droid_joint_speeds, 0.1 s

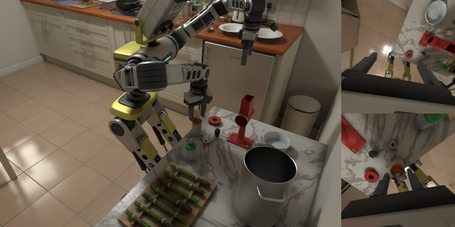R joints 124 38 -118 130 -72 69 -62, 313 -123 906, 0 0 -100, -59 -81 0, 48. L joints 131 24 -106 81 -54 98 -126, 445 106 1104, 0 0 -100, 0 -100 0, 110. Torso joints 326. Base. Camera 586 -954 1539, -35 73 -58, 91 42 -1

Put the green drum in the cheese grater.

[0.25, 0.17, 0.14, -0.07, 0.34, 0.27, -0.06, 0.56, 0.00, -0.01, 0.00, -0.02, 0.00, 0.01, 0.00, 0.00, -0.002, 0.000, 0.000, 0.00]
